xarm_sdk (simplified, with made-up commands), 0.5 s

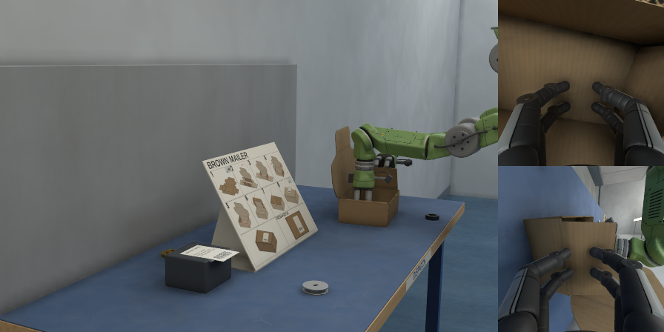R 485 -137 950, 17 93 -34, 5 34 94, 26, tips 18 -22 147, 18 21 146, -18 22 147, -18 -21 147. L 539 18 858, 1 -1 -100, 1 100 -1, 33, tips 18 24 146, 18 -25 147, -18 -25 146, -18 25 147. Base. Camera 498 2014 1350, 20 -96 -17, -98 -21 0
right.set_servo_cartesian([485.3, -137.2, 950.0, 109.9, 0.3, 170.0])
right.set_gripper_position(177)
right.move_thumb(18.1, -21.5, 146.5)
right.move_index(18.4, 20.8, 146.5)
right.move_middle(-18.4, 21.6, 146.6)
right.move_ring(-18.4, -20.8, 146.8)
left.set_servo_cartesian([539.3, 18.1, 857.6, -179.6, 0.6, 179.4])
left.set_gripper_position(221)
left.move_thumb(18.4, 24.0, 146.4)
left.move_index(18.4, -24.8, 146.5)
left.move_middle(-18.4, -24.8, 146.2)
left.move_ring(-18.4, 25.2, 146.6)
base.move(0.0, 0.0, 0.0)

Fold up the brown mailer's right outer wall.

right.set_servo_cartesian([487.8, -136.3, 948.7, 110.0, 0.2, 170.0])
right.set_gripper_position(185)
right.move_thumb(18.1, -21.6, 147.3)
right.move_index(18.4, 21.4, 147.0)
right.move_middle(-18.4, 23.0, 147.2)
right.move_ring(-18.4, -20.7, 146.8)
left.set_servo_cartesian([542.0, 18.4, 855.8, -179.7, 0.5, 179.4])
left.set_gripper_position(220)
left.move_thumb(18.4, 25.2, 146.8)
left.move_index(18.4, -23.5, 146.2)
left.move_middle(-18.4, -24.9, 146.1)
left.move_ring(-18.4, 24.0, 146.5)
base.move(-0.1, -0.1, 0.0)
